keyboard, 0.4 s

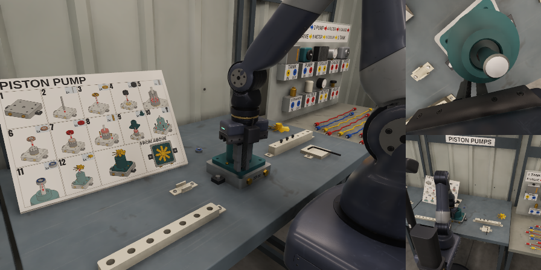R 101 297 592, 0 100 0, 92 0 40, 13. Base. Camera 352, 0 34 94, 100 -1 0

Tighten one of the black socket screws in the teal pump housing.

> a2 s1 e21 x13
